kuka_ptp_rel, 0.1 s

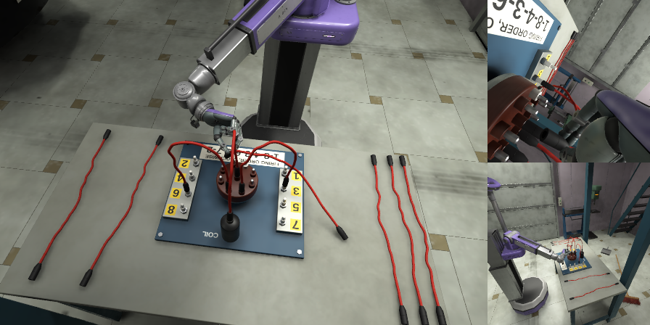R joints 35 72 141 -99 87 -12, 684 -180 160, 94 29 -19, -30 95 -2, 5, tips 8 36 123, 22 55 121, 6 55 125, -8 29 64, -17 31 56. Torso joints 715. Base. Camera 1184 -96 823, -57 -5 -82, -12 99 2

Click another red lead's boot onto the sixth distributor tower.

PTP_REL {A1 -0.33, A2 -0.13, A3 10.4, A4 1.61, A5 -1.41, A6 -0.59}
GRIP(0.0)
